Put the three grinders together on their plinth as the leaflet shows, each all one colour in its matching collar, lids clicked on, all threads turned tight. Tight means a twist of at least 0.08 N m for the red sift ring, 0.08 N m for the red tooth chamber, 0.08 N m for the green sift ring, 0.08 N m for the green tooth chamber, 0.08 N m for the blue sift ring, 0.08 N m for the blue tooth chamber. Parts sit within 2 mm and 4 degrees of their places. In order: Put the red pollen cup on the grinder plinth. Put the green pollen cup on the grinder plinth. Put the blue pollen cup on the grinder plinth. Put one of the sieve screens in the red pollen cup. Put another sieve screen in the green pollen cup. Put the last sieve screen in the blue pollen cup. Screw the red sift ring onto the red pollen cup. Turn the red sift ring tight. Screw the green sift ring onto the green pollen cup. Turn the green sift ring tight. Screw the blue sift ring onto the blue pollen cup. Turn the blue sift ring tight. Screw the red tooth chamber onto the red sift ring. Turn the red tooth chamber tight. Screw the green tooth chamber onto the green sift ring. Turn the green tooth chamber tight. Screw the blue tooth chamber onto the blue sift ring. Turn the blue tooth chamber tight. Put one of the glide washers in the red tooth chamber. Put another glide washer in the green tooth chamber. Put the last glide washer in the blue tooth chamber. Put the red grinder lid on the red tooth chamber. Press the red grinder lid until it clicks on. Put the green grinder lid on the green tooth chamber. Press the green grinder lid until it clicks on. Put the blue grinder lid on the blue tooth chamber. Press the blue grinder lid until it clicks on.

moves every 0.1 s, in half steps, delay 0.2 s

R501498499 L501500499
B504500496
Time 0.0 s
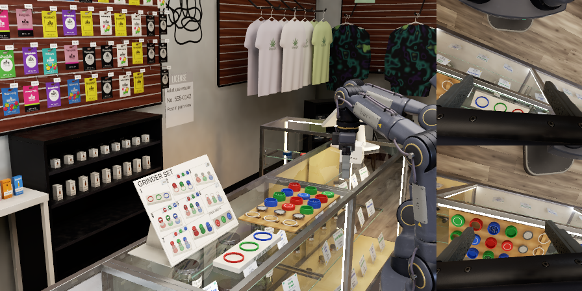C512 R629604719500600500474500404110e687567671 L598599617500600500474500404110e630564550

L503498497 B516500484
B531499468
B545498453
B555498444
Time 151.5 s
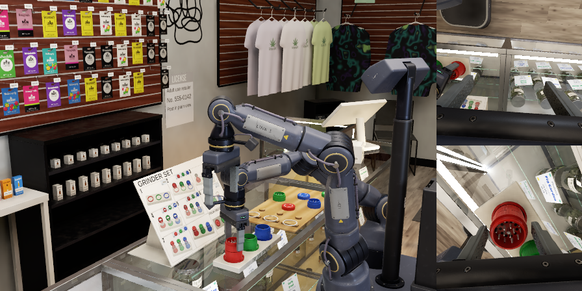C512 R512661621500600500455500589060e577601667 L502599562500600500444500417110e575568559

R503500499500500500490
R503500499500500500490
R502504501
R502506501500514500500
R502506501500538500500
R503506499500570500500
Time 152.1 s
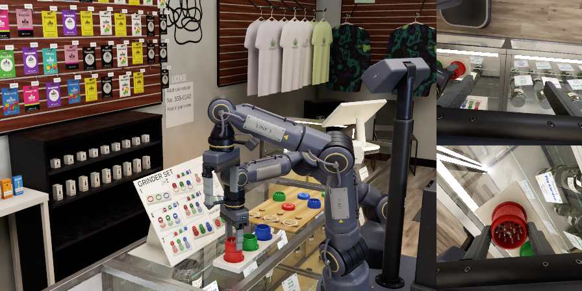C512 R512661621500600500455500589055e577601666 L502599562500600500444500417110e575568559

R503506499500598500500
R503506499500614500500
R502506501500618500500
R502506501500620500500
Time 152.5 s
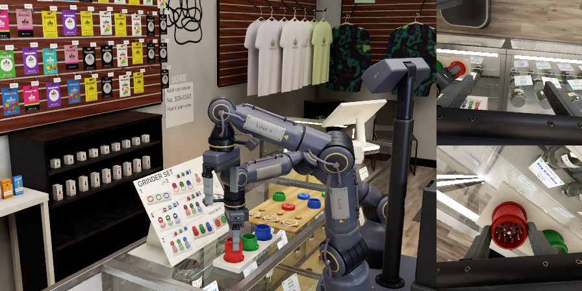C512 R512661621500600500497500600055e577600665 L502599562500600500444500417110e575568559

R502506501500622500500e504496491
R502506501500620500500
R504506502500622500500
R504506502500622500500
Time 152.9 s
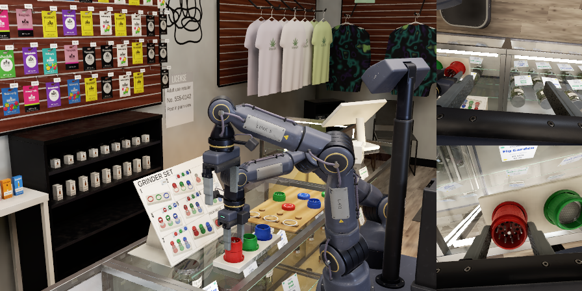C512 R512661621500600500572500569055e579598662 L502599562500600500444500417110e575568559

R504506502500622500500
R504506502500622500500
R504506502500622500500
R504506502500618500500
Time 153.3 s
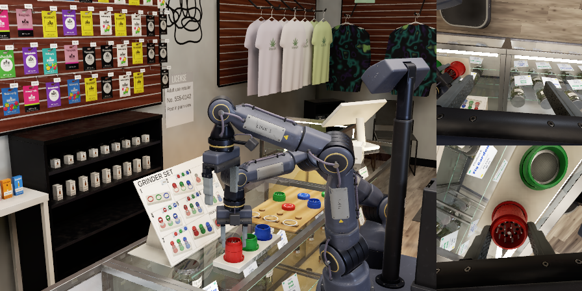C512 R512661621500600500600500492055e581596659 L502599562500600500444500417110e575568559

R504506502500622500500
R504506502500624500500
R505506503500622500500
R505506503500622500500
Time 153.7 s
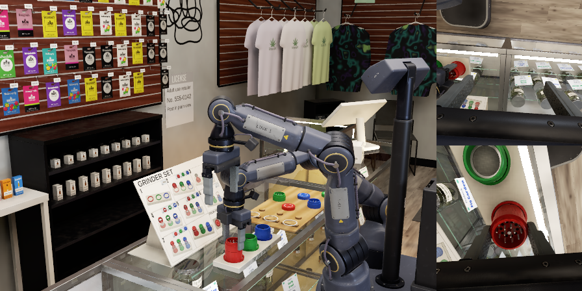C512 R512661621500600500560500420055e582594655 L502599562500600500444500417110e575568559

R505506503500622500500
R504506502500622500500
R504506500500620500500
R504506500500622500500
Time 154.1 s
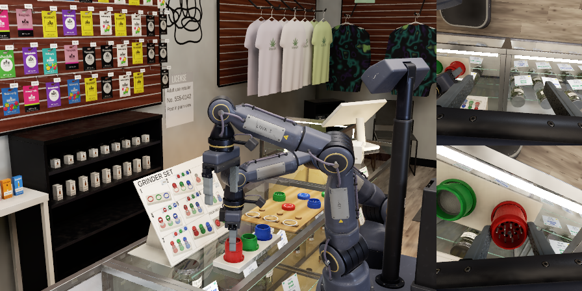C512 R512661621500600500478500402055e584593652 L502599562500600500444500417110e575568559

R504506500500618500500
R504508500500618500500
R504508500500620500500
R504510500500620500500
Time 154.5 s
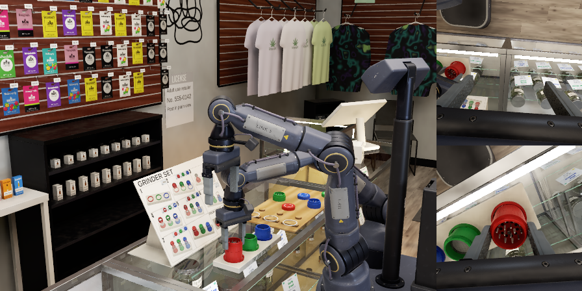C512 R512661621500600500413500452055e586593647 L502599562500600500444500417110e575568559

R504510500500620500500
R504512500500620500500
R503512499500620500500
R503512499500610500500
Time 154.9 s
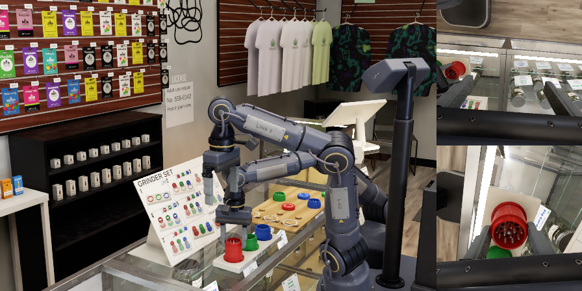C512 R512661621500600500406500534055e587593643 L502599562500600500444500417110e575568559

R503512499500588500500
R502512501500558500500
R502512501500530500500
hold
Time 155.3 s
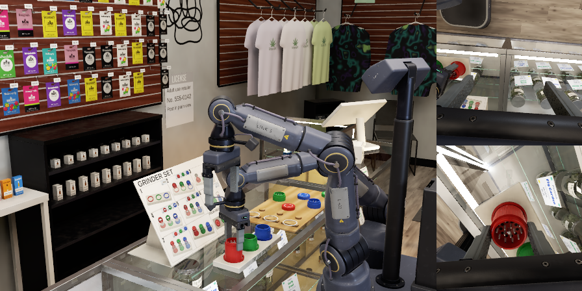C512 R512661621500600500453500588055e588594639 L502599562500600500444500417110e575568559

hold
R502506501500504500513
R502502501
R502500501
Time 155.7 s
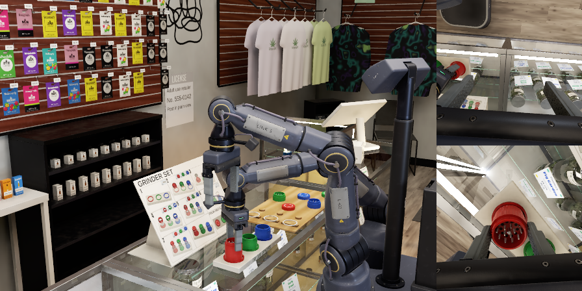C512 R512661621500600500464500593055e588594638 L502599562500600500444500417110e575568559

hold
hold
hold
hold
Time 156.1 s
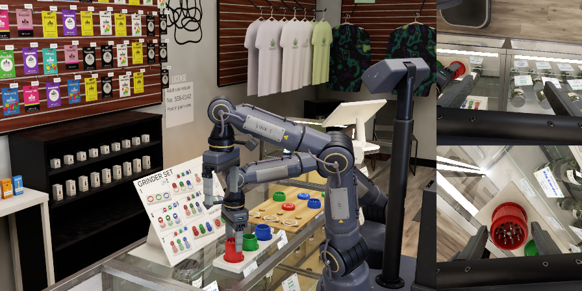C512 R512662621500600500465500594068e588594638 L502599562500600500444500417110e575568559

hold
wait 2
R504490502500490500500
R504478502500480500500
R504460502500470500500
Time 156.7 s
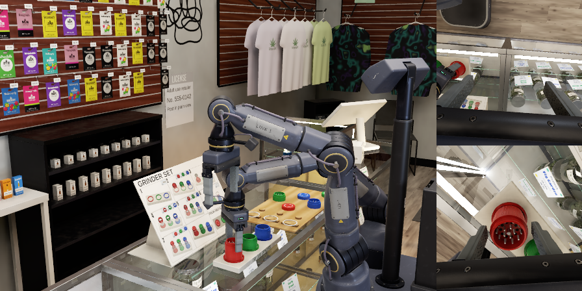C512 R512661621500600500465500594068e588594638 L502599562500600500444500417110e575568559

R504452502500462500500
R506464510500458500500
R513482524500456500500
R525494557500456500500
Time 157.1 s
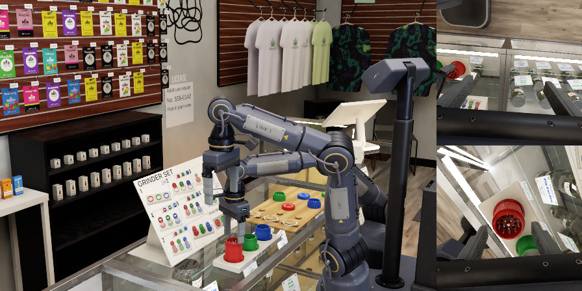C512 R512654622500600500445500583068e589593640 L502599562500600500444500417110e575568559

R536496589500456500500
R545498616500456500500
R551498628500456500500
R552498633500456500500
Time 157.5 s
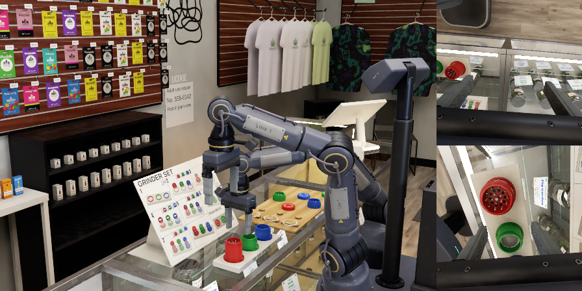C512 R517653635500600500422500562068e593586647 L502599562500600500444500417110e575568559

R552498629500456500500
R553500631500456500500
R552500629500456500500
R553498636500456500500
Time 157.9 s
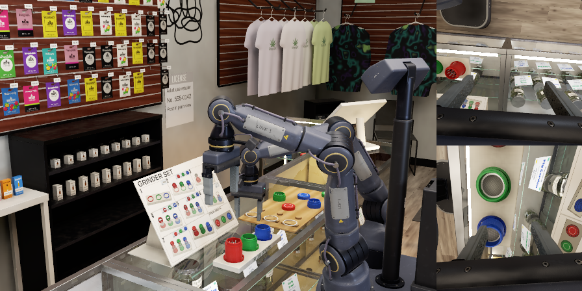C512 R527653662500600500406500535068e603575663 L502599562500600500444500417110e575568559

R552500633500456500500
R552504633503456499500
R551508630503454499500
R552514633500454500500
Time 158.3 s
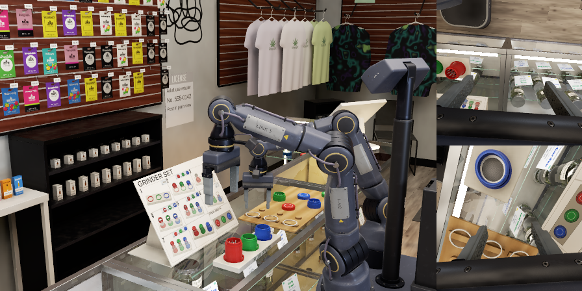C512 R538653689500600499400500504068e611571678 L502599562500600500444500417110e575568559

R552518633500456500500
R552520633500456500500
R551518632502456501500
R551518630502456501500
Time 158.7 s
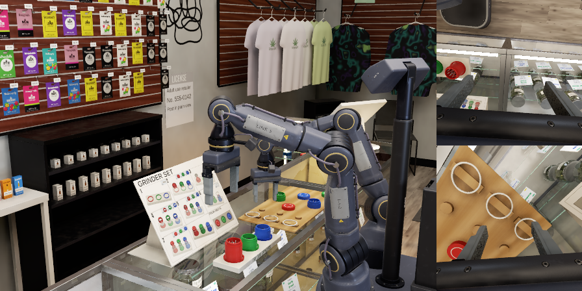C512 R546656713500600499403500477068e617572690 L502599562500600500444500417110e575568559

R551518630502456501500
R551518630501456498500
R551518632501454498500
R547518621500454500500
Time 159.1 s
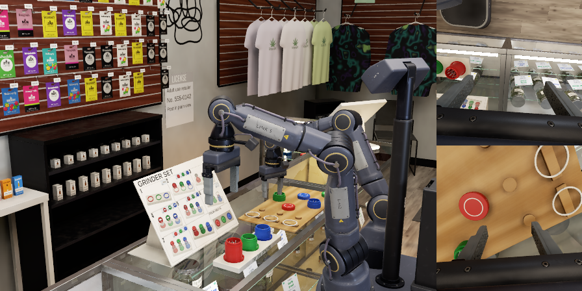C512 R558660743500600500417499445068e620575701 L502599562500600500444500417110e575568559

R542514605502458501500
R531510573502464501500
R516504539502474501500
R507500512500486500500
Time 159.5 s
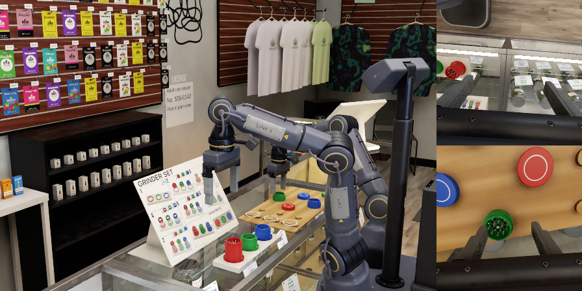C512 R567664767500600500437500422068e620582713 L502599562500600500444500417110e575568559

R503498504
hold
hold
hold
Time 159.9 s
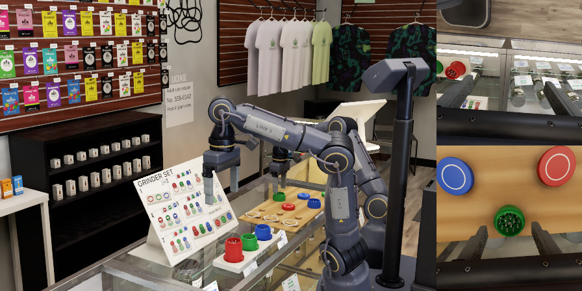C512 R568664770500600499445500417068e620584716 L502599562500600500444500417110e575568559

hold
R502498496
R500498496
hold
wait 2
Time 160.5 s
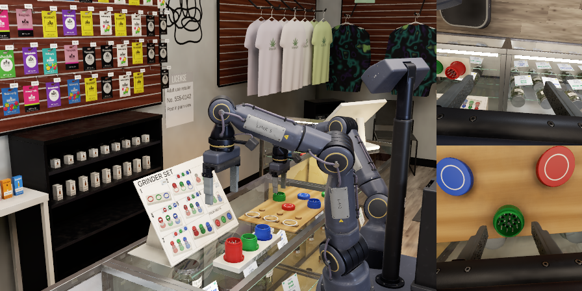C512 R568664770500600500445500417068e620584716 L502599562500600500444500417110e575568559

R502508501
R504520502
R503532499
R503534499
R503530499
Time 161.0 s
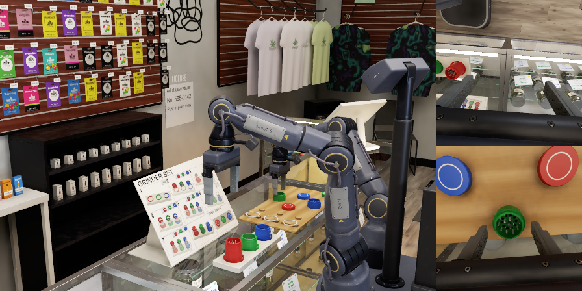C512 R568667770500600500445500417068e620584716 L502599562500600500444500417110e575568559

R503522499
R501512498
hold
hold
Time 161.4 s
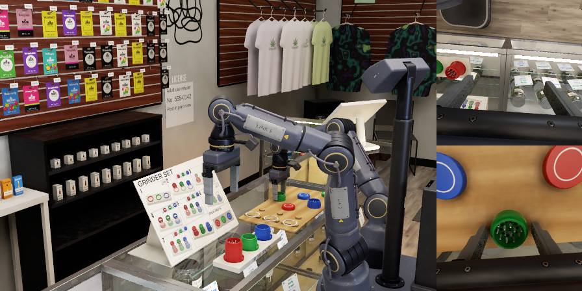C512 R568673770500600500445500417068e619586717 L502599562500600500444500417110e575568559

hold
R503498499502500501460
R503498499502500501460
R503498499500500500460
hold
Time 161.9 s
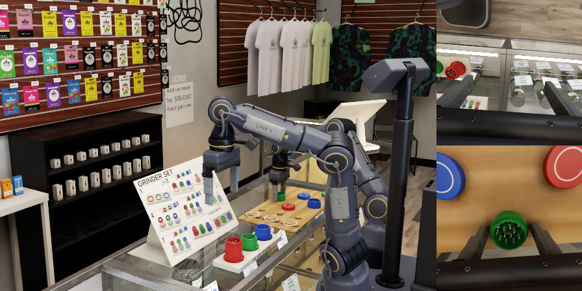C512 R568673770500600500445500417068e619586717 L502599562500600500444500417110e575568559

R501500498500500500460
R501500498500500500490
R500494496500494500490
R497486487500486500490
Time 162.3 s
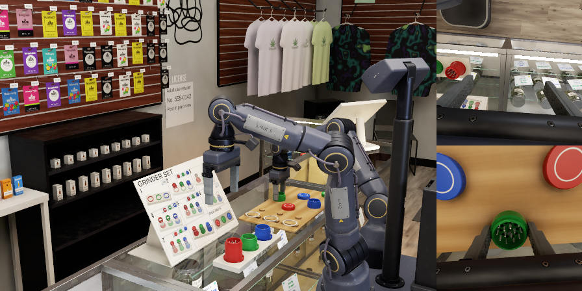C512 R568673770500600500445500417055e619586717 L502599562500600500444500417110e575568559

R490462462500466500500
R479432429500436500500
R469414400500408500500
R463414381500392500500
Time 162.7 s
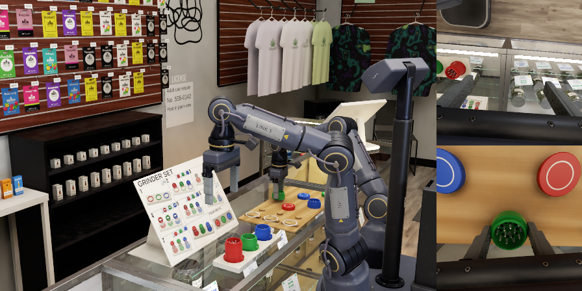C512 R566668765500600500459500409055e620584716 L502599562500600500444500417110e575568559

R462438378500388500500
R461464376500384500500
R463486377498384499500
R460496373498380499500
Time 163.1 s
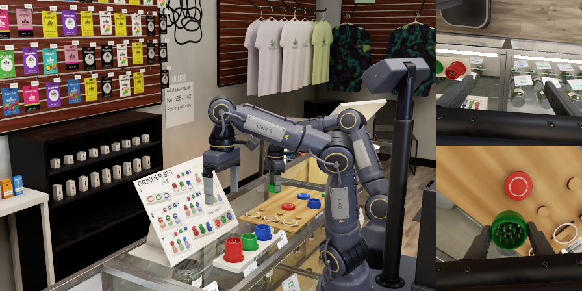C512 R558653741500600501534501406055e626576708 L502599562500600500444500417110e575568559

R460498378500384500500
R461500376500382500500
R463500377499384502500
R461498376497382501500
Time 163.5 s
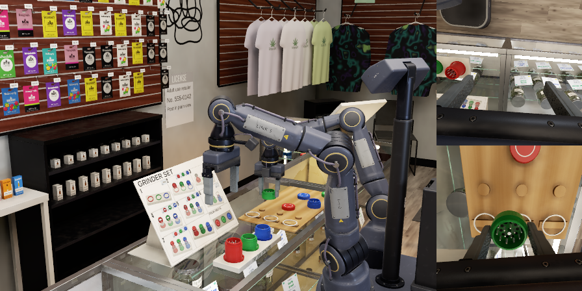C512 R550652716500600501593500463055e626575704 L502599562500600500444500417110e575568559

R461498376500384500500
R461500376500382500500
R462502374500382500500
R463504377497384501500
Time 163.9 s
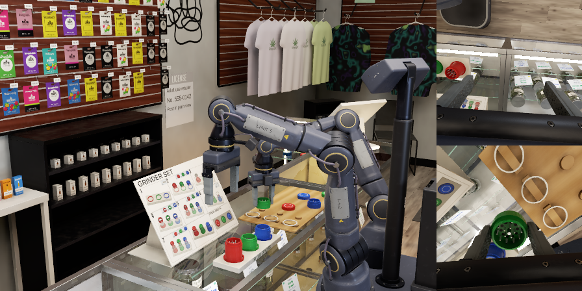C512 R541652690500600501589499545055e618576702 L502599562500600500444500417110e575568559

R463510377500384500500
R461514376499382502500
R462514383499388502500
R466512389500396500500
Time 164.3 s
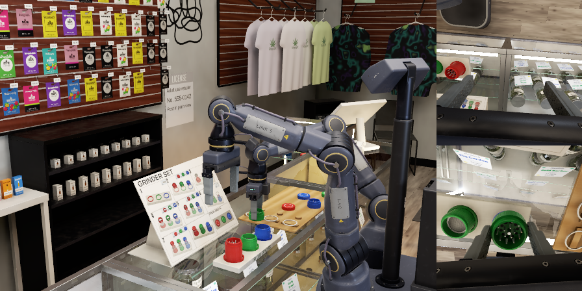C512 R533654664500600501526499596055e605581698 L502599562500600500444500417110e575568559

R475508416500420500500
R485506445500446500500
R495502478497476501500
R501498494499492502500
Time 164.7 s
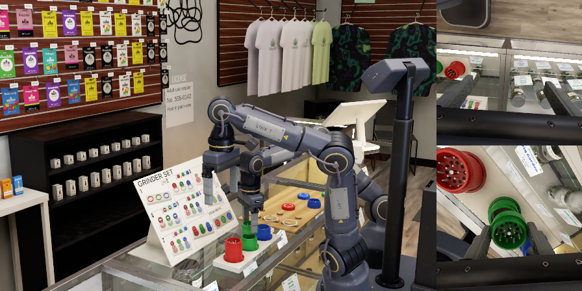C512 R526657643501600501461500592055e590589689 L502599562500600500444500417110e575568559

hold
R504498502500500500500
hold
R504502502
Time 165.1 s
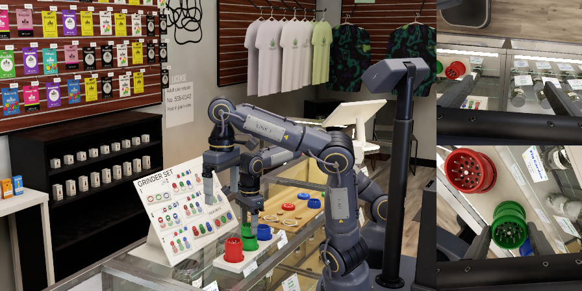C512 R526657642500600500455500589055e589590688 L502599562500600500444500417110e575568559

R503506499
R503510499
R504510502
R504510502
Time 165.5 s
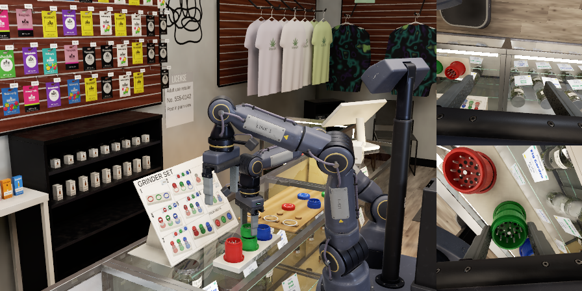C512 R526658642500600500455500589055e588590688 L502599562500600500444500417110e575568559

R504510502
R502508501
R502506501
R502506501
